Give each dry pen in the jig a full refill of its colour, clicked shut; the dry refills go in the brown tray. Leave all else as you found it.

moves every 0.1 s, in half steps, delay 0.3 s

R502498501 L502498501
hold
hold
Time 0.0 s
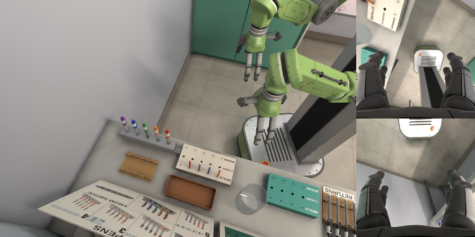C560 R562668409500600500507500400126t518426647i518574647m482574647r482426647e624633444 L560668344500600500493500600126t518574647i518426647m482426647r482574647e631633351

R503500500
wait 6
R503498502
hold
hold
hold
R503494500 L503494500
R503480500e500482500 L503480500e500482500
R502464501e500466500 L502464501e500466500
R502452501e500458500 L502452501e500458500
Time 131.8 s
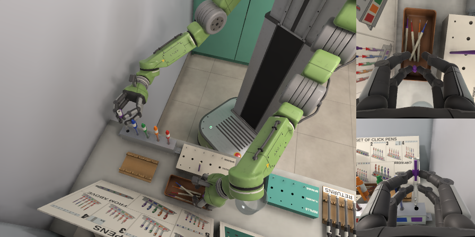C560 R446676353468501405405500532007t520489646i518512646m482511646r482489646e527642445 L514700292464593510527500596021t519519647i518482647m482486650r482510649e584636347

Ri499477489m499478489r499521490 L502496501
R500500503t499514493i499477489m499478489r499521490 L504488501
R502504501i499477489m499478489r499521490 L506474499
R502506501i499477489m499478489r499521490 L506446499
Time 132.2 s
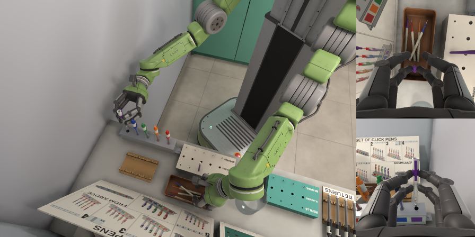C560 R446676353468501405405500532007t520489646i518512646m482511646r482489646e527642445 L514700292464593510527500596021t519519647i518482647m482486650r482510649e584636347

R502508501i499477489m499478489r499521490 L507418500
R502510501i499478489m499478489r499521490 L506400502
R502512501i499478489m499478489r499521490 L502394507501494498500
R502514501i499478489m499478489r499521490 L502420524502476494500
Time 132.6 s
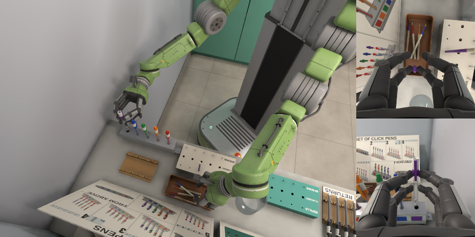C560 R446678353468501405405500532007t519489646i518512646m482511646r482489646e527643445 L514694292464593509527500596021t519519647i518482647m482486650r482510649e584635347

R502514501i499477489m499478489r499521490 L500454543503458490500
R502518504i499477489m499478489r499521490 L499480557505444486500
R500520503i499478489m499478489r499521490 L500494563506434485500
R502524501i499478489m499478489r499521490 L502500564505432484500
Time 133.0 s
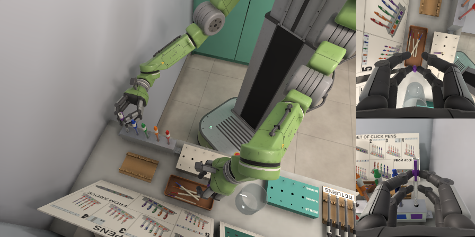C560 R446681353468500405405500532007t519489646i518512646m482511646r482489646e525643445 L515673295466594505514500599021t519519647i518482647m482486650r482510649e585629349

R502524501502500501500i499478489m499478489r499521490 L500502563504432485500
R502522501i499478489m499478489r499521490e486496492 L501510558502438487500
R502516501i499478489m499478489r499521490e486494492 L502516547504450488500e496500519
R502510501i499478488m499478489r499521489 L501522528503470492500
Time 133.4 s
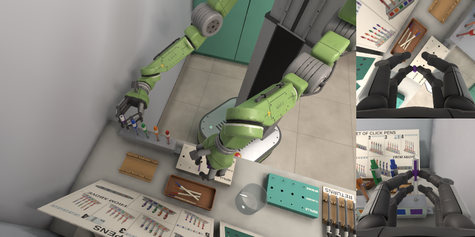C560 R446686353468500405405500532007t519489646i518512646m482511646r482489646e523644443 L516672308477597494466498594021t519519647i518483647m482486650r482510649e587629359

Ri499477488m499478489r499521489 L502524511502488497500
R502502501i499478489m499478489r499521490 L502516504
Ri499478489m499478489r499521490
Ri499478489m499478489r499521490
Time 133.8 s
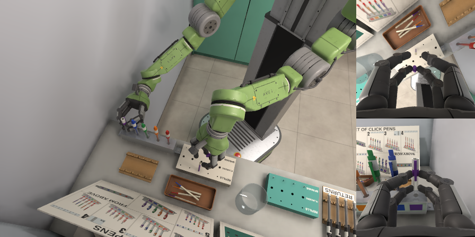C560 R446689353468501405405499532007t519489646i518512646m482511646r482489646e521643442 L516676316487599489438500579021t519519647i518483647m482486650r482510649e588629364

Ri499478489m499478489r499521490
Ri499478489m499478489r499521489
Ri499478489m499478489r499521489 L502502501
Ri499478489m499478489r499521489 L502508501
Ri499478489m499478489r499521489 L503516502
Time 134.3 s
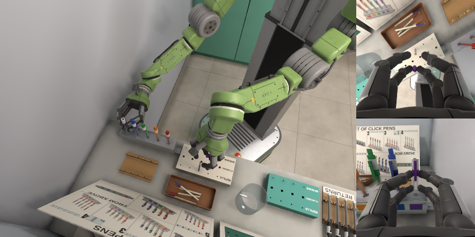C560 R446690353468501405405499532007t519489646i518512646m482511646r482489646e521643442 L516677316487599490438500579021t519519647i518483647m482486650r482510649e588629364

Ri499478489m499478489r499521490 L503522502
Ri499478489m499478489r499521490 L502520501
Ri499478489m499478489r499521490 L502516501
Ri499478489m499478489r499521489
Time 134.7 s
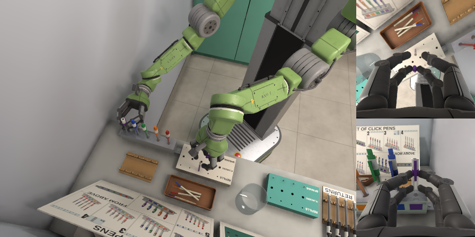C560 R446690353468501405405499532007t519489646i518512646m482511646r482489646e521643442 L516679316487599490438500579021t519519647i518483647m482486650r482510649e588630364

Ri499478489m499478489r499521489
Ri499478489m499478489r499521489
Ri499478489m498478489r499521489
Rt501515493i499478489m498478489r498521490 Lt500491500i500508500
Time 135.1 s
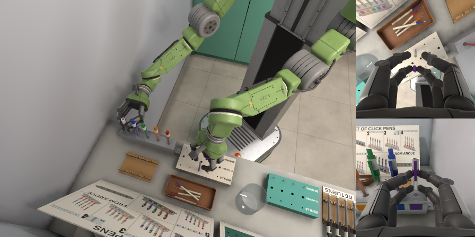C560 R446690353468501405405499532007t519489646i518512646m482511646r482489646e521643442 L516683316487599490438500579021t519519647i518483647m482486650r482510649e588631365

Ri498478489m498478489r498521490
Ri498478489m498478489r498521490
Rt500515493i499478489m498478489r498521489
Ri499478489m499478489r499521489
Ri499478489m499478489r499521489
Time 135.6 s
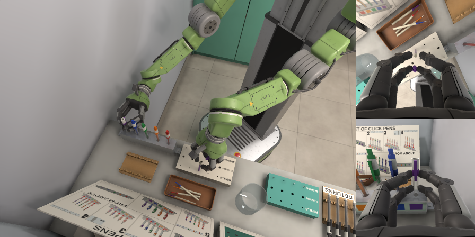C560 R446690353468501405405499532007t519489646i518512646m482511646r482489646e521643442 L516683316487599490438500579009t519513647i518487647m482486650r482510649e588631365

Ri499478489m499478489r499521489 Lt499498500i500501499
Ri499478489m499478489r499521489
Ri499478489m499478489r499521489
Ri499478489m499478489r499521489
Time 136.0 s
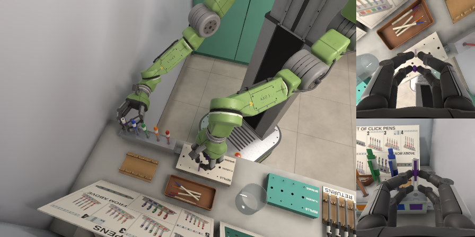C560 R446690353468501405405499532007t519489646i518512646m482511646r482489646e521643442 L516683316487599490438500579005t519511647i518490647m482486650r482510649e588631365

Ri499478489m499478489r499521489
Ri499478489m499478489r499521489
Ri499478489m499478489r499521489
Ri499478489m499478489r499521489
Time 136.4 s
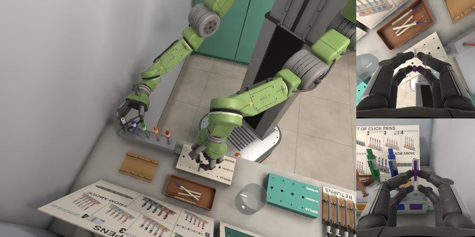C560 R446690353468501405405499532007t519489646i518512646m482511646r482489646e521643442 L516683316487599490438500579004t518509647i518489647m482486650r482510649e588631365

Ri499478489m499478489r499521489 L502496501
Ri499478489m499478489r499521490 L502490501
Ri499478489m499478489r499521490 L502486501
Ri499478489m499478489r499521489 L502482501
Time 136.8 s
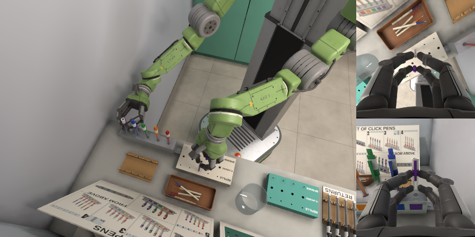C560 R446690353468501405405499532007t519489646i518512646m482511646r482489646e521643442 L516683316487599490438500579004t518509647i518489647m482486650r482510649e588631365

Ri499478489m499478489r499521489 L502480501
Ri499478489m499478489r499521489 L502476501
L502466501
L502450504
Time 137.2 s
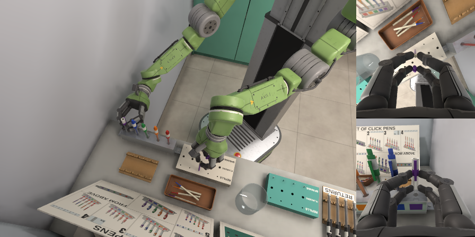C560 R446690353468501405405499532007t519489646i518512646m482511646r482489646e521643442 L516680316487599490438500579004t518509647i518489647m482486650r482510649e588630365

L499426512500506500500
L492410521500512500500
L468418533500516500500
L437438540501518498500
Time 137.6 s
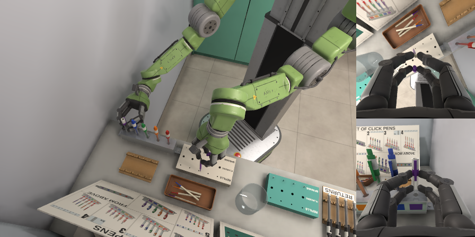C560 R446690353468501405405499532007t519489646i518512646m482511646r482489646e521643442 L516673316487599490438500579004t518509647i518489647m482486650r482510649e588627364

L409458544501518498500e428468486
L393470545500516500500e418472489
L388474546500516500500e413468492
L388474546499516502500e411462495
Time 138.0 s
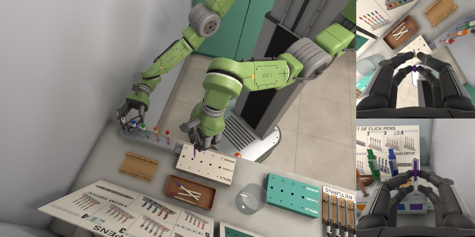C560 R446689353468501405405499532007t519489646i518512646m482511646r482489646e521643442 L509656323486599491447500585004t518509647i518489647m482486650r482510649e582619363

L389474547500516503500e413462499
Re492492494 L389474547500516503500
L391476545500516503500
L393478545499516504500
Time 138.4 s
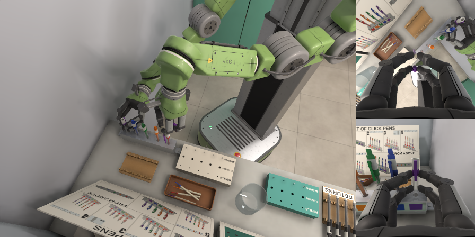C560 R445690353468501405405500532007t519489646i518512646m482511646r482489646e521644442 L484650333486599493458501591004t518509647i518489647m482486650r482510649e563611362

L414492551499516504500
L436504555499516504500
L461512548499514504500
L479512534499510504500
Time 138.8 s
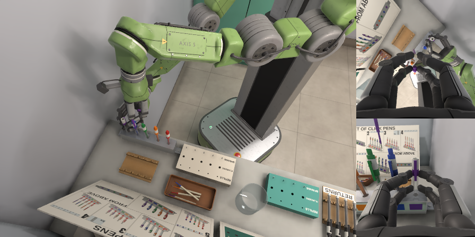C560 R445690353468501405405499532007t519489646i518512646m482511646r482489646e520643442 L460646343486599495469500595004t518509647i518489647m482486650r482510649e543599363

L492508517500506503500
hold
hold
hold
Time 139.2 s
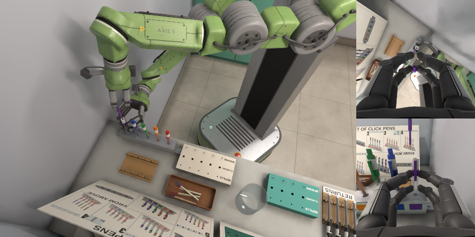C560 R446690353468501405405500532007t519489646i518512646m482511646r482489646e521643442 L450647353484599496479500598004t518509647i518489647m482486650r482510649e536595367

L504498501
hold
L504500501502500501500
L506500499503500502500
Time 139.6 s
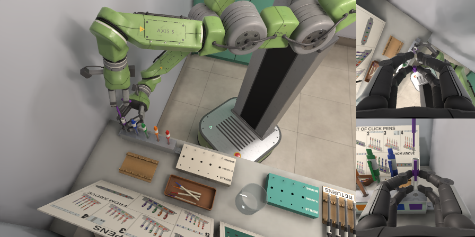C560 R446690353468501405405499532007t519489646i518512646m482511646r482489646e520643442 L449648354484599497480500598004t518509647i518489647m482486650r482510649e536595367

L506506499505500504500e505514494
L506512499506500505500e506520492
L506522499505500504500e505518494
L504528498503500502500e501518496
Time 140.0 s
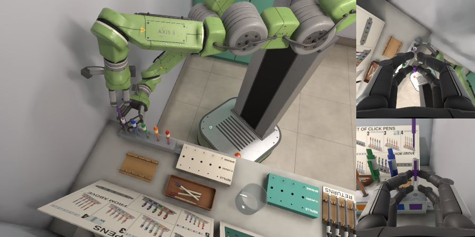C560 R445690353468501405405500532007t519489646i518512646m482511646r482489646e520643442 L449648354483599497480499598004t518509647i518489647m482486650r482510649e537596367

L504530498
L503522500
L504514501
hold
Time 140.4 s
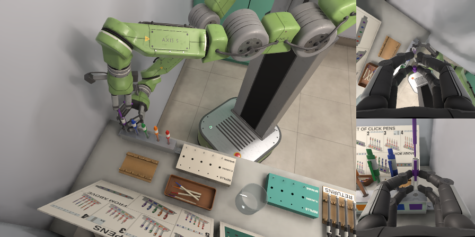C560 R445690353468501405405499532007t519489646i518512646m482511646r482489646e521644442 L450653354481598501480495598004t518509647i518489647m482486650r482510649e538600366

hold
hold
hold
hold
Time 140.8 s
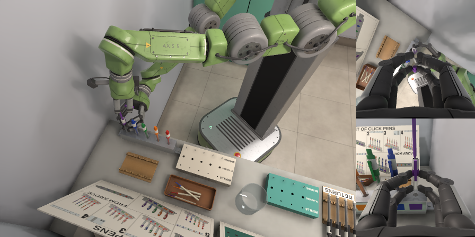C560 R445690353468501405405500532007t519489646i518512646m482511646r482489646e521644442 L450657354481598501480495598004t518509647i518489647m482486650r482510649e538602366

hold
L506498499
hold
hold
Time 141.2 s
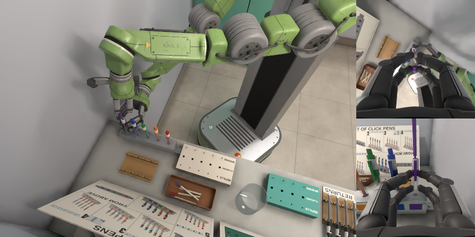C560 R445690353468501405405499532007t519489646i518512646m482511646r482489646e521644442 L450656354481598501480495598004t518509647i518489647m482486650r482510649e538602366

hold
hold
L500498500501500498500
L500504500
L503512500
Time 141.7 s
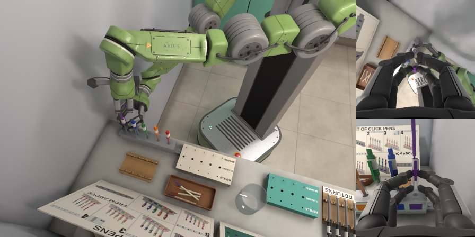C560 R446690353468501405405499532007t519489646i518512646m482511646r482489646e521644442 L450656354481598501480495598004t518509647i518489647m482486650r482510649e539602366

L506530499
L503544500502500501500
L503546500
L503536500
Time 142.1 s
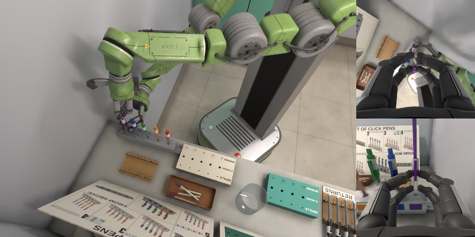C560 R445690353468501405405500532007t519489646i518512646m482511646r482489646e521644442 L450658354481598502480494598004t518509647i518489647m482486650r482510649e538602366

L504520501
hold
hold
L503498500
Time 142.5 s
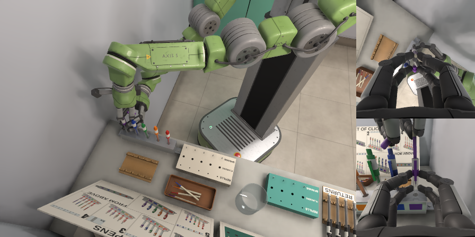C560 R445690353468501405405499532007t519489646i518512646m482511646r482489646e521644442 L450668353482598503480494598004t518509647i518489647m482486650r482510649e538605365

hold
hold
Lt500511500i500492500
Lt500516498i500490499
Lt500516499i500489500
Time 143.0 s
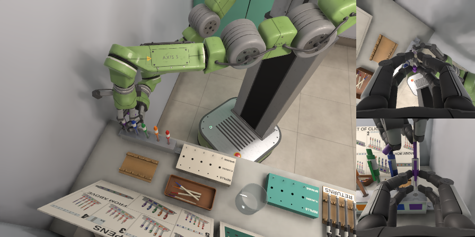C560 R445690353468501405405499532007t519489646i518512646m482511646r482489646e521644442 L450668353481598503480494598004t518509647i518489647m482486650r482510649e538606365

Lt500504500i500496500
Lt500497501i500501501
Lt500494501
Li500503500
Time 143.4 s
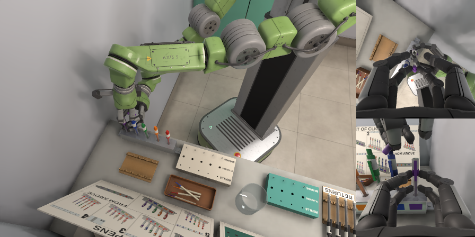C560 R446690353468501405405499532007t519489646i518512646m482511646r482489646e521644442 L450668353481598503480494598030t518525646i518480646m482486650r482510649e538606365

hold
hold
hold
L503492500498502506500
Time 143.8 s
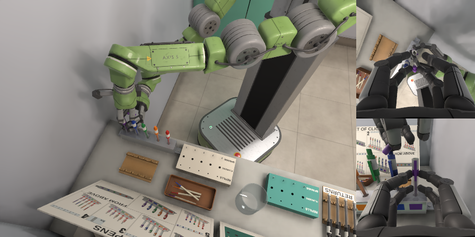C560 R446690353468501405405499532007t519489646i518512646m482511646r482489646e521644442 L450668353481598503480494598022t518520647i518482647m482486650r482510649e538606365

L500484500495504516500
L499484502491506536500
L497488500487510553500
L494490501483514565500
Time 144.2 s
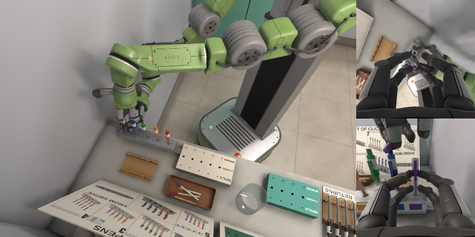C560 R445690353468501405405500532007t519489646i518512646m482511646r482489646e521644442 L449667353478597502482494598021t518519647i518483647m482486650r482510649e539607366

L491490498483514570500
L493496500483512565500
L493504500485510556500
L496512499490508537500
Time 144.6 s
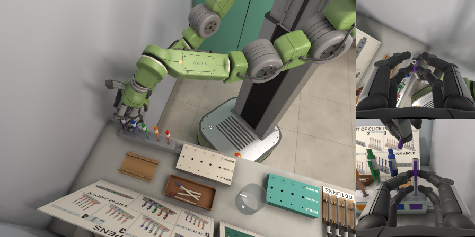C560 R446690353468501405405499532007t519489646i518512646m482511646r482489646e521644442 L447664353441581496491498600021t518519647i518483647m482486650r482510649e556624369

L501516498494504518500
L501512498500500507500
L503504500
hold
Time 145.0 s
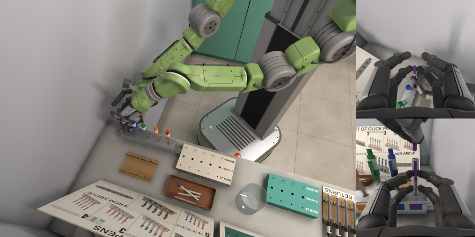C560 R446690353468501405405499532007t519489646i518512646m482511646r482489646e521644442 L444665353418557495498505600021t518519647i518483647m482486650r482510649e571638371

Rt499515493i501478489m501478489r501522489
hold
hold
L500498500
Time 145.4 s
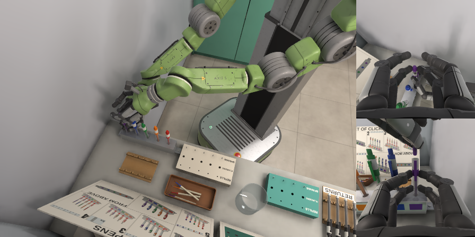C560 R446690353468501405405499532007t519489646i518512646m482511646r482489646e521644442 L444666353417555495497505600021t518519647i518483647m482486650r482510649e572639371

hold
hold
L502500501
hold
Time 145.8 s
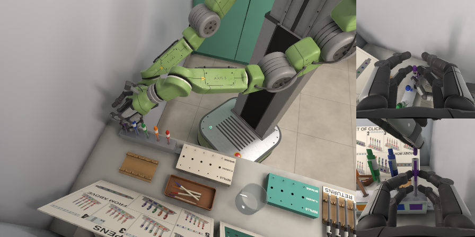C560 R446690353468501405405499532007t518489646i518512646m482511646r482489646e521644442 L444666353417555495497505600021t518519647i518483647m482486650r482510649e572639371

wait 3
L504502501
L504508501
L503512500
L503514500
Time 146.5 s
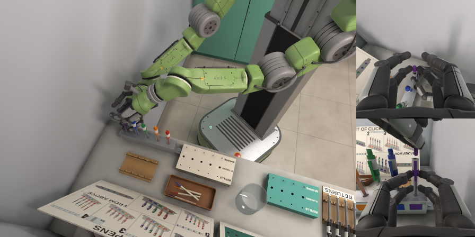C560 R446690353468501405405499532007t518489646i518512646m482511646r482489646e521644442 L444666353417555495497505600021t518519647i518483647m482486650r482510649e572639371

L503514500
L502512501
L502506501
hold
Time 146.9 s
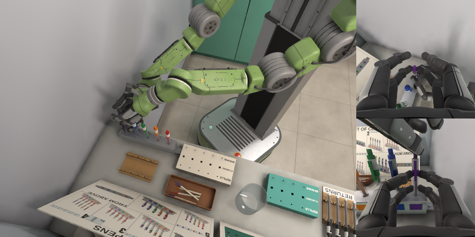C560 R446690353468501405405499532007t518489646i518512646m482511646r482489646e521644442 L444669353417555495498505600021t518519647i518483647m482486650r482510649e572639371

hold
Lm500498500r500506500
Lm500496500r500511500
Lm500495500
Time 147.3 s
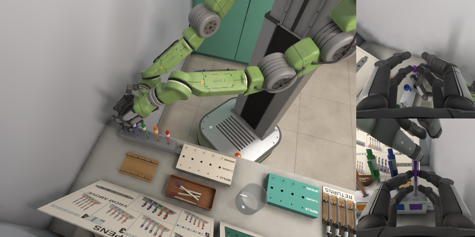C560 R446690353468501405405500532007t518489646i518512646m482511646r482489646e521644442 L444671353417555495497505600021t518519647i518483647m482486650r482510649e572640371

Lr500506500
Lt500499500m500499499r500500499
Lm500500498r500498499
Lr500498498
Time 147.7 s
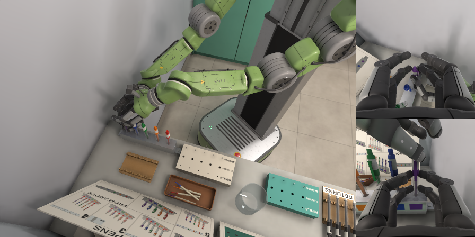C560 R446690353468501405405500532007t518489646i518512646m482511646r482489646e521644442 L444671353417555495497505600021t518519647i518483647m482483650r482518649e572640371

Li500499500m500500498
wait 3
L503490500
L503480500
L503472492
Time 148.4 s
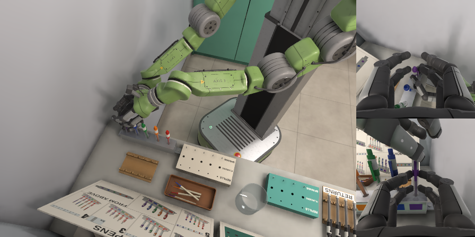C560 R446690353468501405405499532007t518489646i518512646m482511646r482489646e521644442 L444671353417555495497505600021t518519647i518482647m482483647r482518647e572640371

L501472486
L500482480
L501496478
L502508484
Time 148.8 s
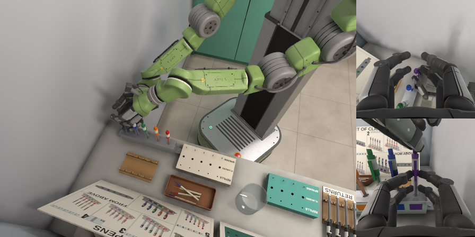C560 R446690353468501405405499532007t518489646i518512646m482511646r482489646e521644442 L444667352417555495497505600021t518519647i518482647m482483647r482518647e572639371

L502512494
L503516500
L503522502498500499500r500501500
L504524501r500502501
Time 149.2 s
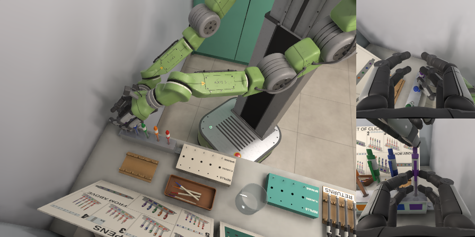C560 R446690353468501405405499532007t518489646i518512646m482511646r482489646e521644442 L444666348417555495497505600021t518519647i518482647m482483647r482518647e571638369

L503526500r500504502
Lr500506503
Lr500507504
hold
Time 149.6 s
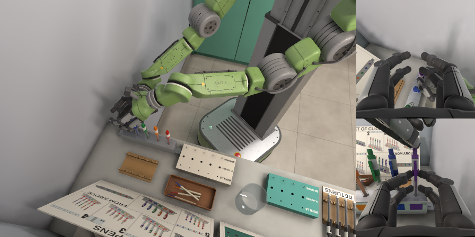C560 R446690353468501405405499532007t518489646i518512646m482511646r482489646e521644442 L444667348416554495497504600021t518519647i518482647m482483647r482516645e571639369

hold
Rt500508497i500488495m500488495r500511495 L504514501r500507504
Rt500499500i500499500m500499500r500501500 L506500502r500508504
Ri500501500m500501500r500499500 L506478502r500508503
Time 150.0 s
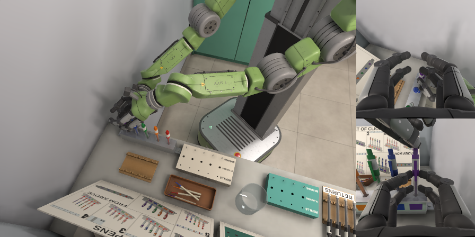C560 R446690353468501405405499532007t518489646i518512646m482511646r482489646e520644442 L444666348416554496497504600021t518519647i518482647m482483647r482517646e571638369

Rt500498500i500501500m500501500r500499500 L513454502r500506501
R505498504t500499500i500502500m500502500r500499500 L544432505r500499498
R507498510t500498500i500502500m500502500r500498500 L576426509r500495498
R512494527t500498499i500502499m500503499r500497499 L594424511r500495498e563510513
